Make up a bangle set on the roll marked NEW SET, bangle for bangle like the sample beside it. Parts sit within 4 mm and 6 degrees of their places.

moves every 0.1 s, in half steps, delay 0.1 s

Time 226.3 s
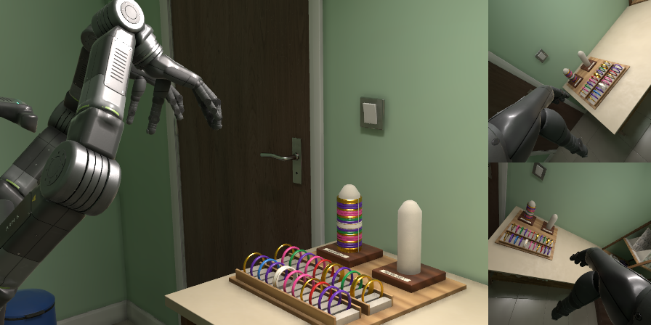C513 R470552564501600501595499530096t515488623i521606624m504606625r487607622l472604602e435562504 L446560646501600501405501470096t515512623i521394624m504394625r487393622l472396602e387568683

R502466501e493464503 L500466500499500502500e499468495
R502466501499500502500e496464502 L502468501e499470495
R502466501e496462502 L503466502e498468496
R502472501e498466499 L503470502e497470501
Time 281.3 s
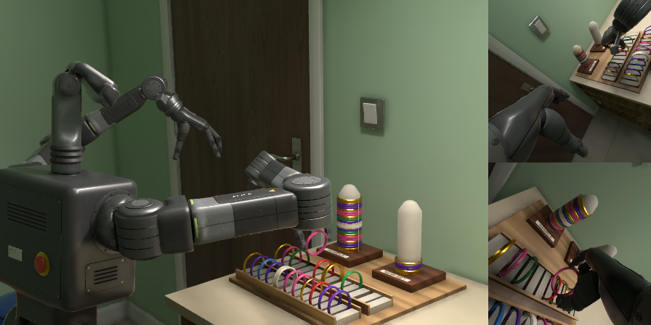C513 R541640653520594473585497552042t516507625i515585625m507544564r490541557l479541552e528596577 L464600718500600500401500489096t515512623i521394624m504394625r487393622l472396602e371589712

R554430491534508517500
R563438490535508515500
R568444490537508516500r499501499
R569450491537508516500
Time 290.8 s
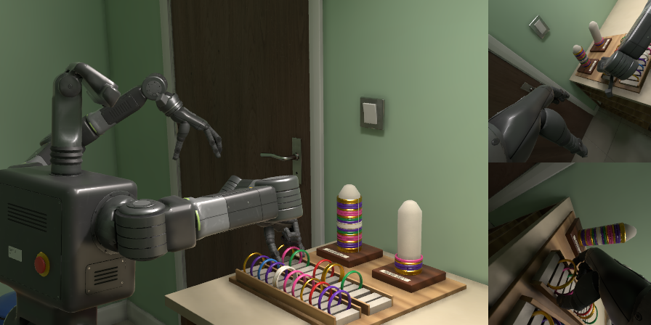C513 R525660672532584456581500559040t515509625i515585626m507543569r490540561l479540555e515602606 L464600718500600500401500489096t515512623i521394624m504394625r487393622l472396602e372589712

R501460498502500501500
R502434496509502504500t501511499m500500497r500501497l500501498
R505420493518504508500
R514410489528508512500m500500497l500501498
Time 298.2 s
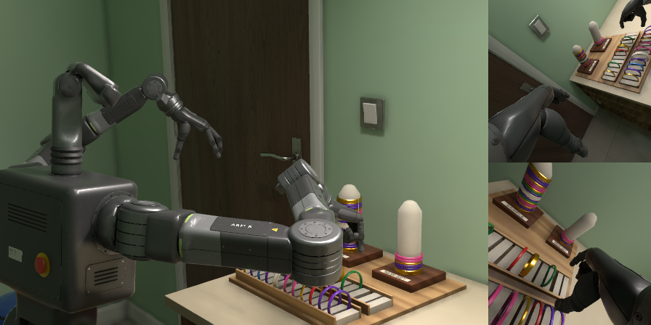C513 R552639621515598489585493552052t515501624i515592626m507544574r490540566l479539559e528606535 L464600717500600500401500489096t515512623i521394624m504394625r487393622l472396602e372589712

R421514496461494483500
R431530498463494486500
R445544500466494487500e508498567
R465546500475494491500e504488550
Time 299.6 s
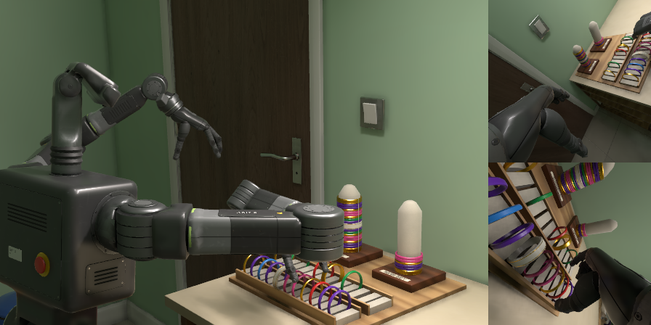C513 R533650619532584456581500559052t515501624i515592626m507544574r490540566l479539559e531604554 L464600718500600500401500489096t515512623i521394624m504394625r487393622l472396602e372589712

hold
hold
R498522499e500496504
R498544499t500502500i500499500e500500504
R498548499t500508500i500493500e500506504
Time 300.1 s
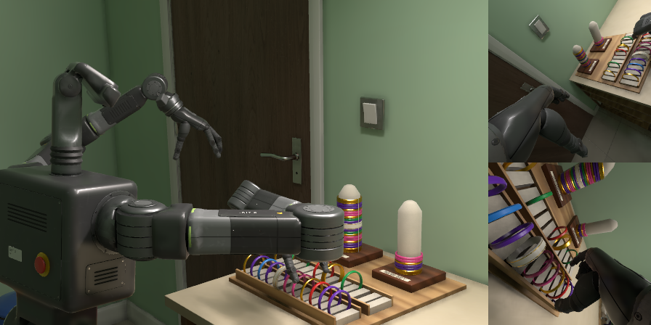C513 R533651619532584456581500559052t515501624i515592626m507544574r490540566l479539559e531604554 L464600718500600500401500489096t515512623i521394624m504394625r487393622l472396602e372589712

R498536499t500512500i500490500
R498524499t500510500i500490500
R498512499t500502500i500499500
R498504499t502506500i501495500m500500498r500500498l500500498
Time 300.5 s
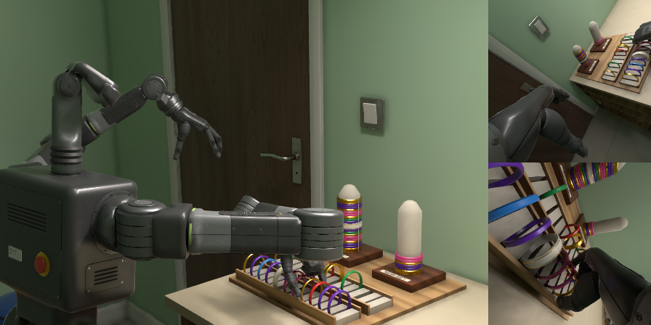C513 R533660619532584456581500559042t514508624i515586626m507544574r490540566l479539559e531605555 L464600718500600500401500489096t515512623i521394624m504394625r487393622l472396602e372589712

Rt501511500i501490500m500500497r500500497
Rm500500497l501500497
Rt501512499i501488499m500500497r500500497
R499498497m500500497r500500497l501501498
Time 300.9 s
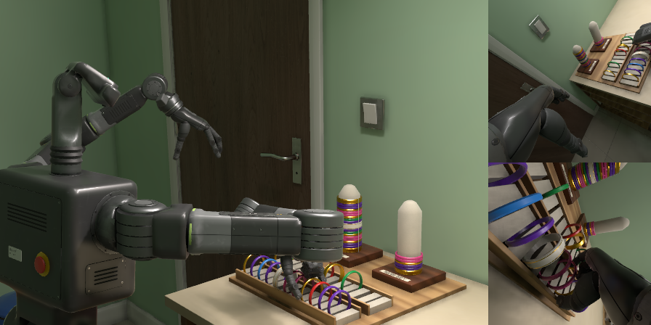C513 R533660619532584456581500559042t515509625i515586626m507544571r490540563l479539557e531606555 L464600718500600500401500489096t515512623i521394624m504394625r487393622l472396602e372589712

R499488497m500500497l500500498
R499470497i501489500m500500497r500500497l500500498
R498446499506502501500
R499428497515504506500m500500497r500501497l500501498
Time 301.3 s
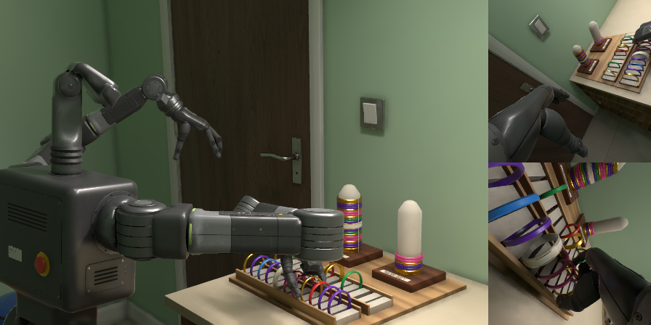C513 R533658619532584456581500559041t515508624i515586625m507544567r490540560l479540554e531605554 L464600718500600500401500489096t515512623i521394624m504394625r487393622l472396602e372589712

R505416498524506510500
R517410501529506515500t500511500m500500497r500501498l500501498
R532414507532508516500
R546420515534508517500
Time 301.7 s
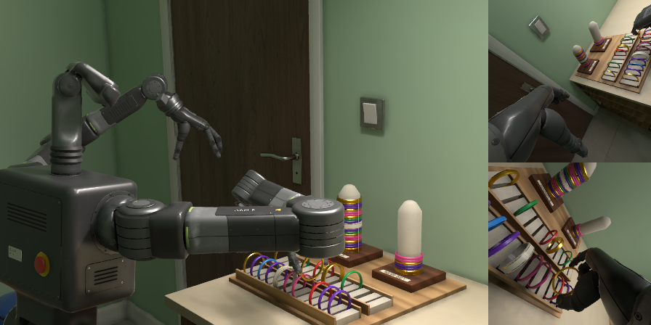C513 R534643619525591467583498556041t515509624i515586625m507544564r490541557l478541552e530599547 L464600718500600500401500489096t515512623i521394624m504394625r487393622l472396602e372589712

R558432523533508514500m500501499r500501499l500501499
R567440527533510514500
R570450528535510515500
R574456530535508515500
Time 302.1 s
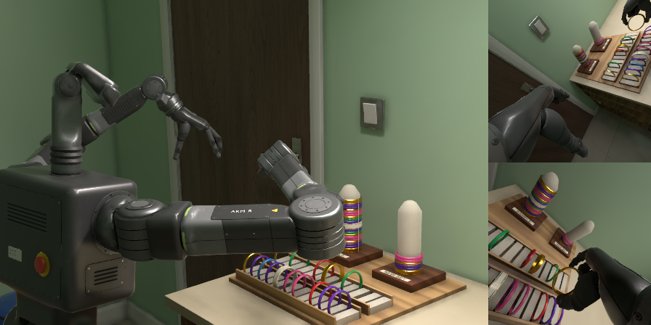C513 R545629624512599488587495550042t515509624i515586625m507545563r490542556l478542551e529597540 L464600718500600500401500489096t515512623i521394624m504394625r487393622l472396602e372589712

R574460530535508515500
R573462532535508515500
R574464535535508515500
R574466535533508514500
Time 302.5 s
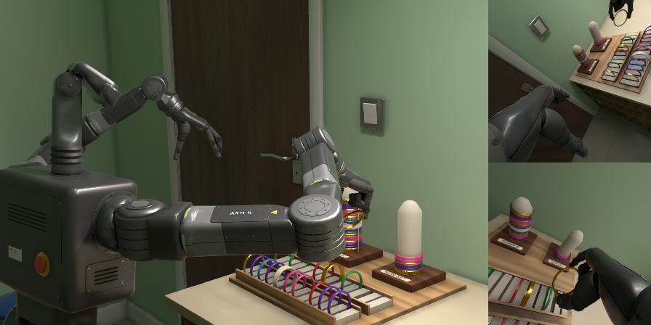C513 R560621632500599512590495543042t515509624i515586625m507545562r490542556l478542551e529597540 L464600717500600500401500489096t515512623i521394624m504394625r487393622l472396602e372589712

R574470535533510514500
R574476535534510513500e505500524
R578482536536510513500
R580488537535508515500
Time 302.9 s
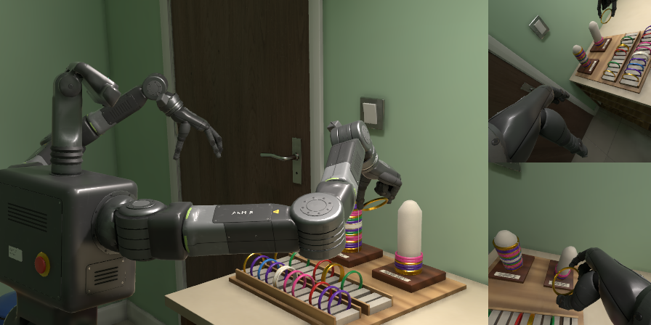C513 R576615640490593535593496536042t515509624i515586625m507545562r490542556l478542551e530597544 L464600718500600500401500489096t515512623i521394624m504394625r487393622l472396602e372589712

R576496535533508514500
R570502535531508514500
R559506530526508511500
R544508524521506507500
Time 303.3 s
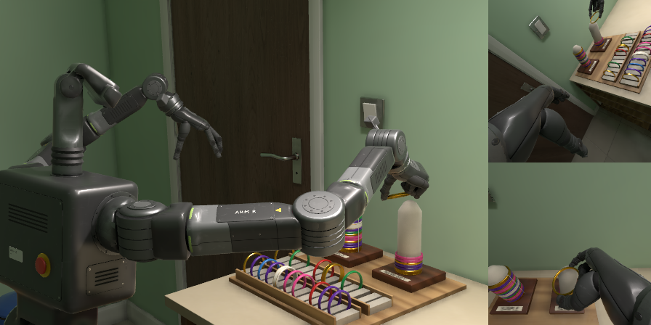C513 R592613648483581556595499530042t515509624i515586625m507545562r490542556l478542551e531599553 L464600717500600500401500489096t515512623i521394624m504394625r487393622l472396602e372589712

R526506516514504504500
R510504507
hold
hold
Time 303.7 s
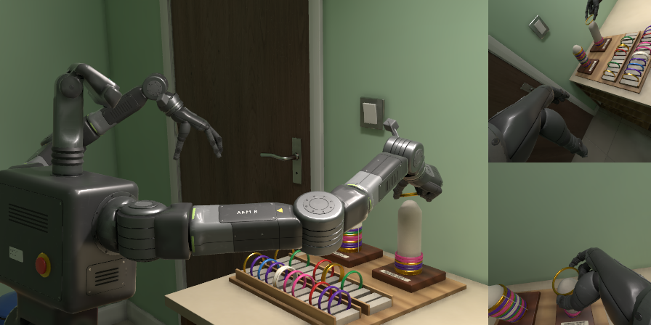C513 R599614652481574565596500528042t515509624i515586625m507545562r490542556l478542551e531601559 L464600717500600500401500489096t515512623i521394624m504394625r487393622l472396602e372590712

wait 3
R496496500
hold
hold
R496496500t502511500i500488500r499501500
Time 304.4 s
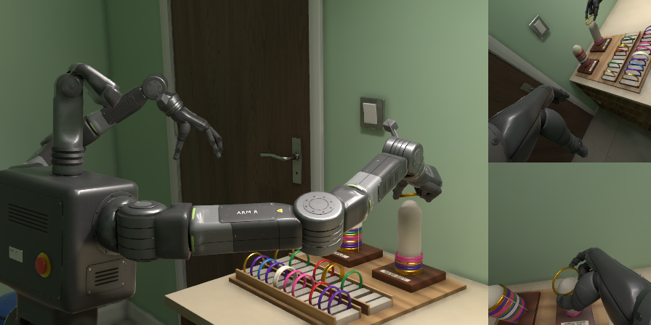C513 R598615652482574564596500527042t515509624i515586625m507545562r490542556l478542551e531601558 L464600717500600500401500489096t515512623i521394624m504394625r487393622l472396602e372590712

hold
hold
R496514500503500499500
R496530500505500498500
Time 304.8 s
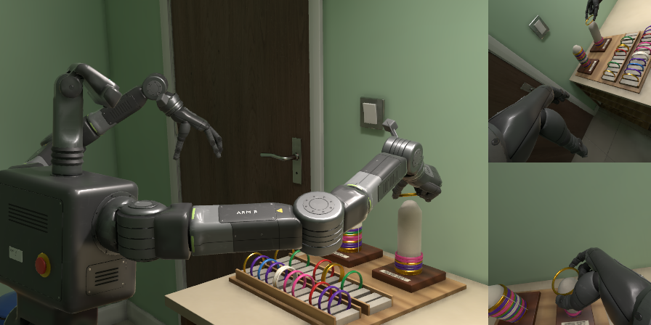C513 R598615652482574565596500527042t516508625i515586626m507545562r489543556l478542551e531601558 L464600717500600500401500489096t515512623i521394624m504394625r487393622l472396602e372590712

R496538498504500500500
R496532498508500501500t499512499
R498526495515500505500
R500522489525500507500
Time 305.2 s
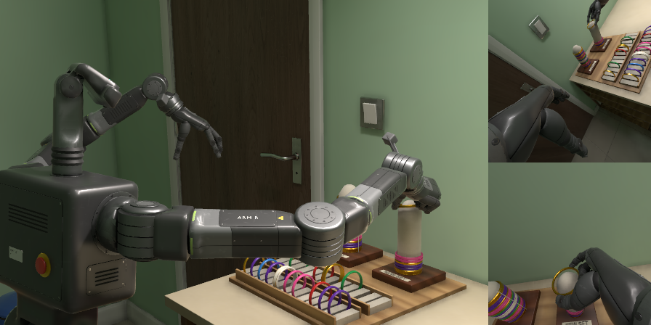C513 R598622652481571568596499527042t516508625i515586626m507545562r489543556l478542551e531605556 L464600717500600500401500489096t515512623i521394624m504394625r487393622l472396602e372590712

R500520491534498508500
R499524493534500508500
R499532497522500505500
R498544499
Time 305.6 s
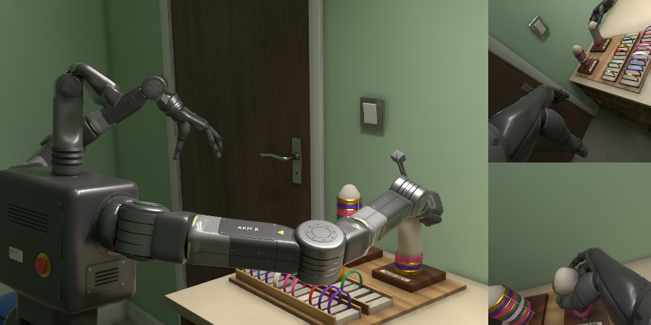C513 R598627651478554581596499527042t515508624i515586626m507545562r489543556l478542551e530612551 L464600717500600500401500489096t515512623i521394624m504394625r487393622l472396602e372590712

R496556500
R496568500
R496570500
R497564501
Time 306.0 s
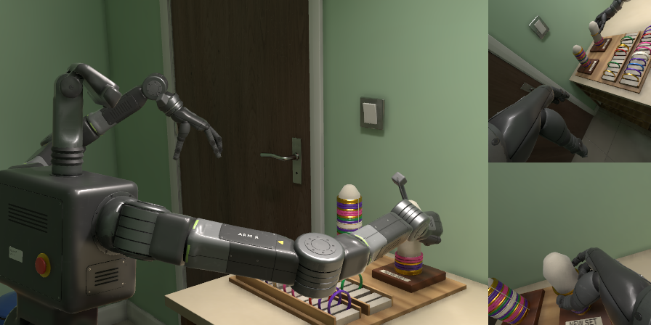C513 R598639651477552582596498528042t515508624i515586626m507545562r489543556l478542551e529619550 L464600718500600500401500489096t515512623i521394624m504394625r487393622l472396602e372590712

R498552499
R498540499t500509500i501491500
R496526500t500503500i500497500
R496514498t500499500i500501500
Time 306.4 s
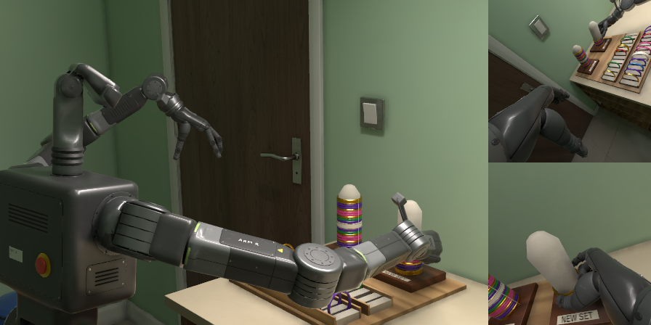C513 R598650651477552582596499528042t515508624i515586626m507545562r489543556l478542551e528624552 L464600717500600500401500489096t515512623i521394624m504394625r487393622l472396602e372590712

R498504499t500499500i500501500
Rt500498500i500502500
Rt500498500i500502500
Rt500495500i500504500m500499502r500499501l500499501
Rm500499506r500498504
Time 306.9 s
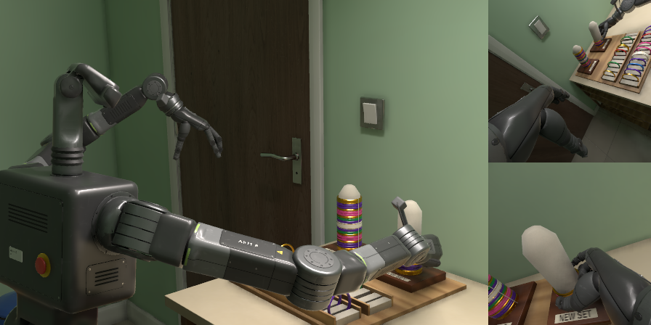C513 R598652651477552582596498528047t515505624i515589626m507545562r489543556l478542551e528625552 L464600717500600500401500489096t515512623i521394624m504394625r487393622l472396602e372589712

Rr500499503l501498505
R500492491496500498500m500500506r500499507l501499503
R502486475493500497500m500500506l501499506
R507476459483498493500
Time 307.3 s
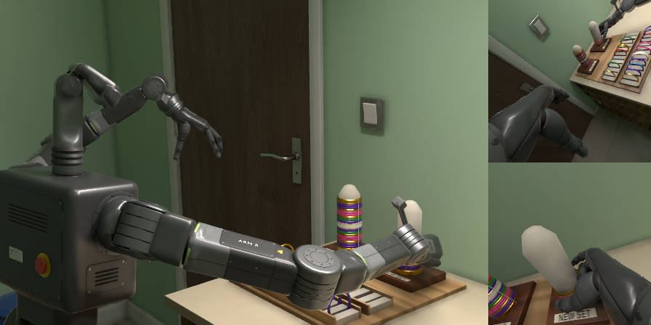C513 R599651650478554581596498528051t515502624i515592626m507544570r490541562l478540555e528625552 L464600718500600500401500489096t515512623i521394624m504394625r487393622l472396602e372590712

R507472455474494489500m500500503r500500502l501499504
R501472457468494484500r500500502
R492474459466494483500l500500501
R483474460464494482500
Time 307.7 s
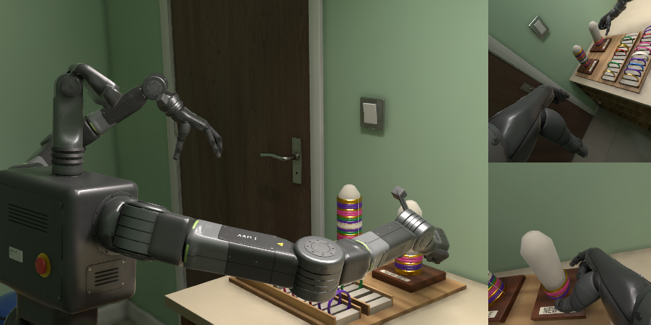C513 R600647641481569569595495531051t515502624i515592626m507544574r490540566l479539560e529619547 L464600717500600500401500489096t515512623i521394624m504394625r487393622l472396602e372589712

R472476464463492484500
R463478469463492484500
R457480473465494485500
R453480477465494485500
